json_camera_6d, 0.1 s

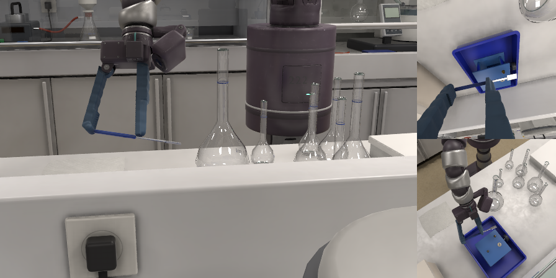R -144 -17 985, 2 98 -21, 100 -1 1, 83. Camera 439, 0 -96 -29
{"arm": {"position": [-0.144, -0.017, 0.985], "rotation": [-0.012, 0.211, 0.977, 1.000, -0.013, 0.015], "gripper": 0.083}}

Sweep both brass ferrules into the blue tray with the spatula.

{"arm": {"position": [-0.136, -0.019, 0.952], "rotation": [-0.383, 0.295, 0.875, 0.923, 0.081, 0.376], "gripper": 0.072}}
